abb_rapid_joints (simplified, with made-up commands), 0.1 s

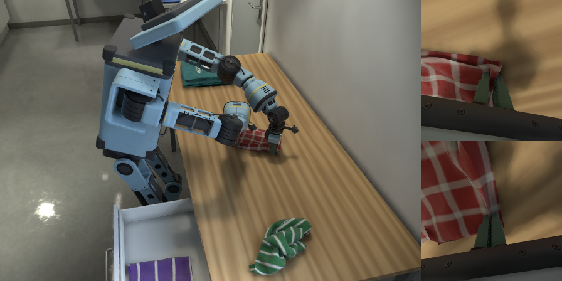R joints 85 0 -106 81 71 -69 103, 390 71 797, 2 5 -100, -28 -96 -5, 3. L joints 90 -6 -114 37 -83 65 -151, 568 24 797, 2 4 -100, -27 -96 -4, 11. Torso joints 486. Base. Camera 316 -1237 1893, -3 77 -64, 100 4 0
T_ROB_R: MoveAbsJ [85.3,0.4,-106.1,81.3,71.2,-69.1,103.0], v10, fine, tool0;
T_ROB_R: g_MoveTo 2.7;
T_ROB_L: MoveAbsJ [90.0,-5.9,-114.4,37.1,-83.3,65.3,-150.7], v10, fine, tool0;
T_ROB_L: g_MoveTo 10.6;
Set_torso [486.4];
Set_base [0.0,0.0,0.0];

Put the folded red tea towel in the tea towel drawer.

T_ROB_R: MoveAbsJ [85.6,1.1,-105.7,82.4,71.1,-69.1,103.3], v50, fine, tool0;
T_ROB_R: g_MoveTo 42.7;
T_ROB_L: MoveAbsJ [89.8,-5.9,-114.5,36.8,-83.4,65.1,-150.9], v30, fine, tool0;
T_ROB_L: g_MoveTo 5.7;
Set_base [0.0,0.1,0.0];
